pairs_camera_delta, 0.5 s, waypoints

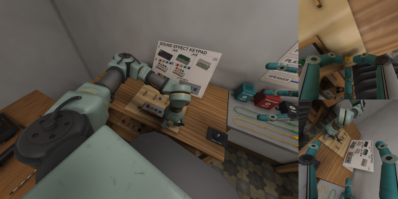R 359 -21 316, -66 -12 75, 42 -88 23, 142, tips 0 -82 147, 71 41 147, -71 41 147. L 119 132 585, 1 64 77, 92 30 -26, 27, tips 0 21 133, 19 -11 133, -18 -11 133. Base. Camera 570, 0 -65 -76

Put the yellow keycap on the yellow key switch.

R: position x=+0 y=+0 z=+0 | L: position x=-4 y=+12 z=+15 rotation rx=+0.0 ry=+0.3 rz=+0.4 grip=+1 thumb thumb_x=+0 thumb_y=+1 thumb_z=+1 index index_x=+0 index_y=+0 index_z=+0 middle middle_x=+0 middle_y=+0 middle_z=+0 | base forward=+0 left=+0 turn_left=+0.0
